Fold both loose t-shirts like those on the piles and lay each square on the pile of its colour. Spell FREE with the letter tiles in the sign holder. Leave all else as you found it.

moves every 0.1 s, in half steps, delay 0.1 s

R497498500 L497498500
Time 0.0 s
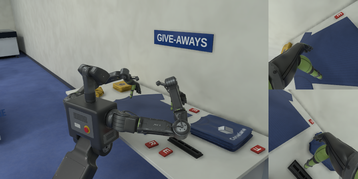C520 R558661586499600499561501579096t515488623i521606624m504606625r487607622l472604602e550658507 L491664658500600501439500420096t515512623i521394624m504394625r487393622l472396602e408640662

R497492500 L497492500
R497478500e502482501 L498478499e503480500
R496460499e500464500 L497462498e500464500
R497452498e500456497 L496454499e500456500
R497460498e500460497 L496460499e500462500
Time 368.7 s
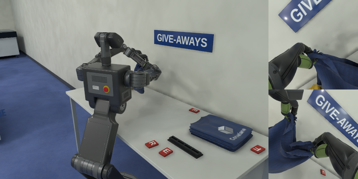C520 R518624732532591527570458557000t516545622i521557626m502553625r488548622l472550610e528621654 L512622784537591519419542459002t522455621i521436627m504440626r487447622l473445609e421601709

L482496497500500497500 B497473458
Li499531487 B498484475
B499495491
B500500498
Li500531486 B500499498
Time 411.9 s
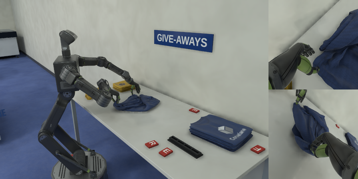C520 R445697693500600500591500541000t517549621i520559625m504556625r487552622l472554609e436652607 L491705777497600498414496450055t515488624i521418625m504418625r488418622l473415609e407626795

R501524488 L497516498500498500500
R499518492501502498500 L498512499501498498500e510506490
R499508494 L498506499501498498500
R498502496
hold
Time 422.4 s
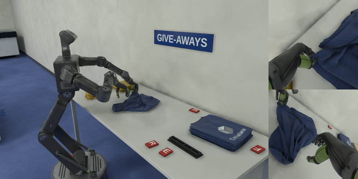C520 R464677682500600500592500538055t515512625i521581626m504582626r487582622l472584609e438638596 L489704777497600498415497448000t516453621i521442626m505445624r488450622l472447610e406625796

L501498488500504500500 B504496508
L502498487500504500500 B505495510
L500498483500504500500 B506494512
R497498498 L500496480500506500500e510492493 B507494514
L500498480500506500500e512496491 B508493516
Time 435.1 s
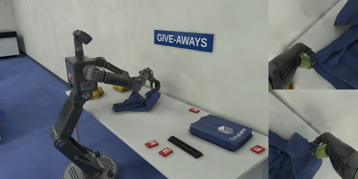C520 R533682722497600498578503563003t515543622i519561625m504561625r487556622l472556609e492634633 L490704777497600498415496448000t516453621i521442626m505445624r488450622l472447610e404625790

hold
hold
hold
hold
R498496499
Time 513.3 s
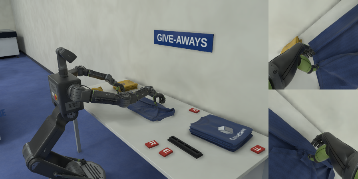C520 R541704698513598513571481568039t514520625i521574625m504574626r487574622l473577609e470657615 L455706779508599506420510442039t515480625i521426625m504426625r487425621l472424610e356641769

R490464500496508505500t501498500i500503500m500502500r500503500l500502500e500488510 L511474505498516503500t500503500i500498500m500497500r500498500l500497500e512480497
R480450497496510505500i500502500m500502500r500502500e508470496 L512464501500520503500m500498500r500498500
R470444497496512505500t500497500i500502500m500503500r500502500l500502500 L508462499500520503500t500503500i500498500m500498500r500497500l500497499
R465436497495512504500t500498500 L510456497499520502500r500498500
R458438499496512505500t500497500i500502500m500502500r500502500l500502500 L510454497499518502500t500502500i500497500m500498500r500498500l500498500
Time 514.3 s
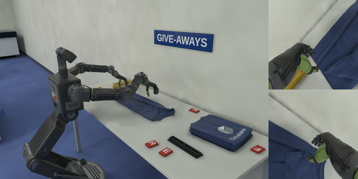C520 R525681698507600505585491552050t515514625i521579625m504579626r487580622l473582609e472645612 L461688778504600501404504472050t515485625i521421625m504420625r487420621l472418609e360634768

R415480507498522503500t500499500m500501500e500486507 L521470475500524503500m500499500r500499500
R407482509498522503500 L523470469499524502500
R399484513499522504500i500501500r500501500 L524470468500524500500t501501500
R392488512499522504500 L526472465500524500500
R389486513499522504500t500499500m500501500l500501500 L527472463502522501500i500499500r500499500l500499500e537492480
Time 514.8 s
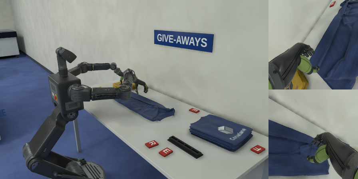C520 R501676701506600503594494532052t515514625i521580625m504580626r487581622l473583609e472643614 L468680771502600500400502495052t515486625i521420625m504420625r487419621l473417609e366633765

R388488514496522505500 L527474463502522501500t500501500e541492478
R389488515496522505500e485488561 L527474463500524500500m500499500e542496476
R394490516498522506500e486470559 L527478463500524500500
R401490514498522506500t500499500i500501500r500501500 L523480465500524500500t500501500i500499500
R410490511498522503500 L521480468500524500500
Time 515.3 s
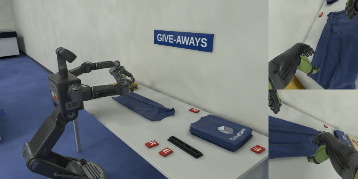C520 R473673705503600502599497511053t515513625i521581625m504581626r487581622l472584609e469639627 L476674761501600500401501517053t515487625i521419625m504419625r487419621l473416609e376631759

R418492510498522503500m500501500l500501500 L519482471502524501500r500499500
R434496509498522506500e476420539 L516484475502524501500
R452494504499520504500e477420531 L511488481500522500500
R474492501500514503500e487460515 L505492489500512500500
Re495494506 L501496496500504500500
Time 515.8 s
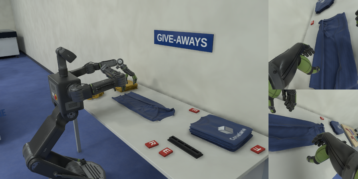C520 R455672707501600500600499492055t515512625i521581625m504582626r487582622l472584609e463627639 L480671756501600500407501537054t515488625i521419625m504419625r487418621l473416609e385631752

R500498497499500502500
hold
hold
R498498499
hold
L498498496
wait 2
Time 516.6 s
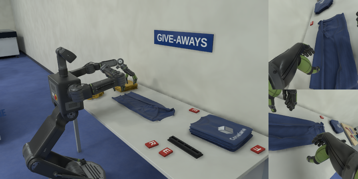C520 R455672707500600500600500491055t515512625i521581625m504582626r487582622l472585609e463626640 L480671755500600500407501538054t515488625i521419625m504419625r487418621l473416609e386631752

L497496498
hold
B502499496
B509496486
B518492472
B527487457
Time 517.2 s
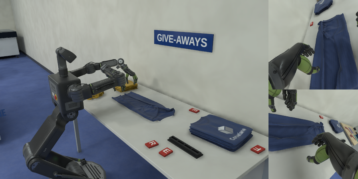C520 R456671706501600500599499489055t515512625i521581625m504582626r487582622l472585609e464626639 L483670754501600500408501539054t515488625i521419625m504419625r487418621l473416609e389631752

B534483445
B540480436
B543478430
B544477427
B543478429
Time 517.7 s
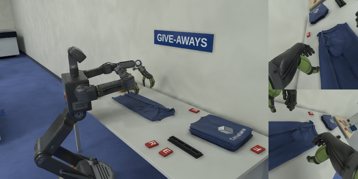C520 R490672685500600500595500469055t515512625i521581625m504582626r487582622l472585609e482627618 L525671726500600499418501558054t515488625i521419625m504419625r487418621l473416609e433632743

B540480434
B535482442
B529485452
L493496500 B521490465
B512495481
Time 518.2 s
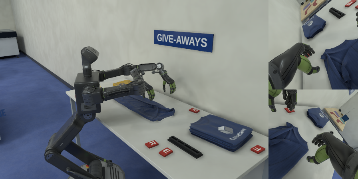C520 R518672654500600500585500448055t515512625i521581625m504582626r487582622l472585609e495626591 L563671686500600500434500575054t515488625i521419625m504419625r487418621l473416609e476631725

hold
hold
hold
hold
hold
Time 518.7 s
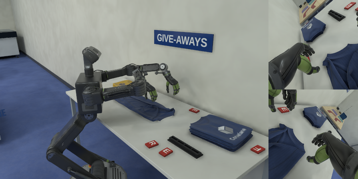C520 R521671649500600500584499445055t515512625i521581625m504582626r487582622l472585609e497626587 L566670680501600499436501577054t515488625i521419625m504419625r487418621l473416609e482631722

hold
hold
hold
hold
hold
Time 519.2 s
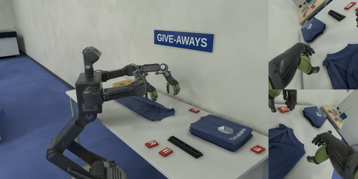C520 R522672649500600500584500445055t515512625i521581625m504582626r487582622l472585609e497626587 L567671680500600499436501577054t515488625i521419625m504419625r487418621l473416609e482631721

B502497499
B508489497
B515480494
B517477493
B512483495
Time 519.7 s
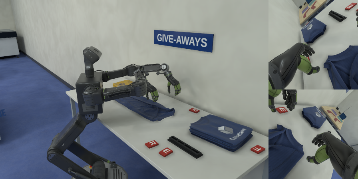C520 R524671645500600499583499444055t515512625i521581625m504582626r487582622l472585609e500626582 L570670675501600499437501578054t515488625i521419625m504419625r487418621l473416609e487632716

hold
hold
hold
hold
hold
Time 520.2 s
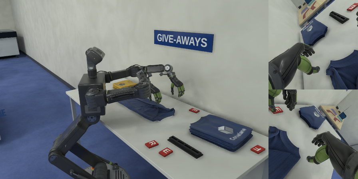C520 R528671640500600499583499444055t515512625i521581625m504582626r487582622l472585609e503626577 L574670670501600499438501578054t515488625i521419625m504419625r487418621l473416609e490631713

hold
hold
hold
hold
hold
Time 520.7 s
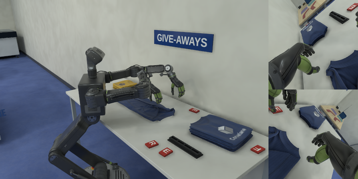C520 R529672639500600500583500444055t515512625i521581625m504582626r487582622l472585609e503626577 L575671669500600500438500578054t515488625i521419625m504419625r487418621l473416609e491631712

R497518500t500501500i500499500m500499500r500499500l500499500e500500500 L494518501502500501500r500501500
R496540505502502501500r500498500l500498500e499496504 L492540504503500502500t500499500i500501500l500501500
R496556509t501506499i500497500m500498499l500498500e499494512 L490556510503502502500m500501500
R495562511502502501500t500503500m500497500r500498500l500498500e499496514 L488562513503502502500m500501500r500501500
R493566510503502502500t500508500i500496500m500497500e502512511 L487566515505500504500t500495500i500503500m500502500
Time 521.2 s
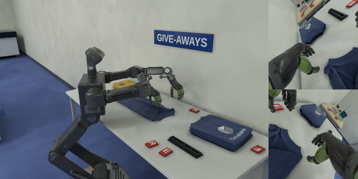C520 R528679640499600500582500443051t515514624i521580625m504581625r487580622l472583609e503626578 L573678670499600501438498579054t515487625i521419625m504419625r487418621l473417609e490635714

R493566510503504502500t499500500i500498500r500498500l500498500e504530515 L488566513t500500499i499500500m501500500r500501500l500501500
R495562506t500505500i500497500e505540511 L490562507503500502500t500495500i500503500m500502500r500501500
R498556503502502501500t500497500i500501500m500499500e503534510 L494554505503502502500t500501500i500500499m500501500
R497548500t500498500i500501500 L497544500503502502500i501500500
R497540498502502501500 L497538498i500499500
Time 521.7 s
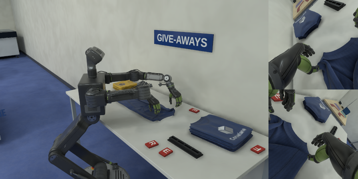C520 R527697643498600502581503441043t515519624i521576625m504578625r487578622l472580609e503632582 L571696674496600505439494579048t515484624i521422625m504421625r487420621l473418609e489643716

R498534496 L498532496503500500500
R500534497 L498532496504502501500
R500532497502500501500 L498528496
R500528497 L498526496502500501500
R501520496500502500500 L497520498502500501500
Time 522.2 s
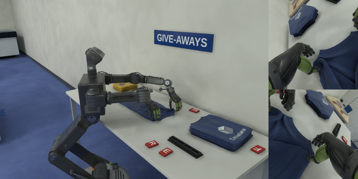C520 R527708643496600503580505441046t515517624i521577625m504577625r487578622l472580609e504638582 L571706674495600507440491580050t515486624i521421625m504421625r487420621l473418609e490648712

R500516497 L497514498502502501500
L498506499
R498500499502500501500
hold
hold
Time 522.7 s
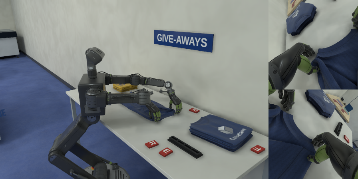C520 R527711642496600503580505440046t515517624i521577625m504577625r487578622l472580609e504641582 L571709673494600508441490580050t515486624i521421625m504421625r487420621l473418609e491650710

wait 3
R498500496
L498498496
hold
hold
L497496500
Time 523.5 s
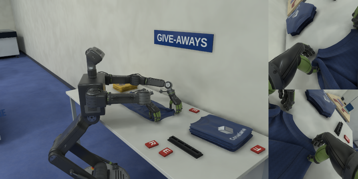C520 R527712642496600503580506440046t515517624i521577625m504577625r487578622l472580609e504641582 L571710673494600508441490580050t515486624i521421625m504421625r487420621l473418609e491650710

L497498500
R498502499 L497500500
L497502498
R498502499
hold
hold
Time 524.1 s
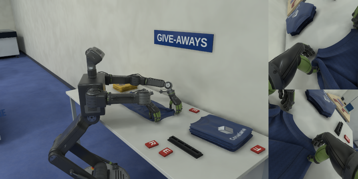C520 R527712642496600503580505440046t515516624i521577625m504577625r487578622l472580609e504641582 L571710673494600508441490580050t515486624i521421625m504421625r487420621l473418609e491650710

hold
R498502499 L498502499
R498506499 L498504499
hold
Rt501500500
hold
Ri501501501
Lt499500500m500499500
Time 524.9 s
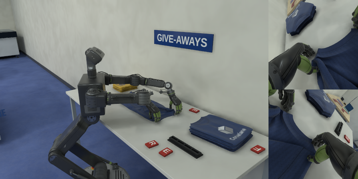C520 R527712642496600503580505440046t515516624i521577625m504577625r487578622l472580609e504642582 L571711673494600508441490580050t515486624i521421625m504421625r487420621l473418609e491651709

L497500500
L497502500
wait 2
Rt500504500i500497500m500499500r500493500l500493500 L497504500497500498500t500496500i500502500m500501500r500506500l500506500
Rt501513498i500493499m500497499 L497504500492500494500t501488499i500506500m500503500
Rt502525495i500487498m500493499 Lt502475495i500512498m500506499r500505500
Rt503534489i499481496m500489498r500496500l500497500 L496502502t502472493i499515498m500509499r500503500l500503500
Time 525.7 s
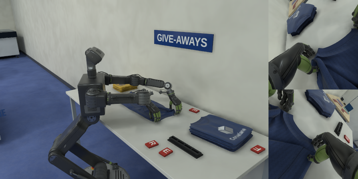C520 R528712642497600503580505440040t515520624i521574625m504576625r487573622l472575609e504641582 L571711673496600505440494580045t515482624i521423625m504422625r487424621l473423609e490652711

R496504499500500503500t502527490i499483496m500490498r500495500l500495500 L496502499502500501500t503472491i499515497m500510498r500505500l500505500
Rt501511497i500491498m500492499r500493500l500493500 Lt501489497i500509499m500508499r500507500l500507500
R497500498502500501500t500500501i500495499m500496500r500493500l500493500 L497498498502500501500t499503502i500502500m500504500r500508500l500507500
R496500499502500501500t499497502i500496500m500498501l500495500 L498498499502500501500t499508504i500500501m500501501r500506500l500505500
Rt499494503i500498500m500501501r500499500l500499500 L497498500503500502500t499509504i500499501r500502500l500502500
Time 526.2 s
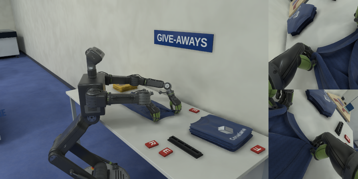C520 R527713642495600504580506440003t517544619i521562624m504564623r487564622l472566609e504642582 L571712673496600505440493580007t517457619i521437624m504434624r487433622l473431609e490652712

R496502499500500503500t498489504i500502501m500502501r500502500l500502500 Lt498512504i501495501m500497501r500499500l500499500
Rt498486504i500505501m500503501r500504500l500504500 L497500500503500500500t498514503i501496501m500500501r500497500l500498500
R496502499503500502500t499491503i500503501m500501501r500499500l500499500 L497502500503500500500t499509503i500500501m500503501r501500500l500500499
Rt499493502m500499500r500501500l501500500 L497502500503500502500t500497500i500502500m500501500r500503500l500503500
Rt500498501i500500501m500497500r500498500l500498500 Lt502483496i499508498m500503499r500504500
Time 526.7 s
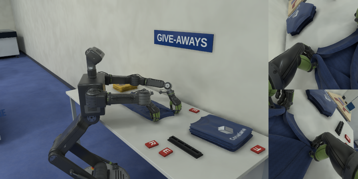C520 R527712642494600505580508440017t515532623i521563625m504566625r487565622l472567609e504642581 L571711673495600507440491580022t515470624i521434625m504434625r488434622l472432609e490651711

R497504500500500503500t501509498i500497499m500497499r500496500l500496500 L496504502502500501500t503472489i499515495m500506497r500504500l500504500
Rt502521493i500491497m500495498 L497502500502500501500t504469485i499516494m500508497
R497504500500500503500t504533485i500484494m501492497r500497500 Lt503474486i500515494m500508497r500502500l500502500
Rt505532482i499482493m501491496r500498500l500499500 L498500499502500501500t504472484i500518493m501508497l500501500
R498502499502500501500t505530482i499481492m500491496r500498500l500498500 Lt505469481i499520492m501509497r500502500l500502500
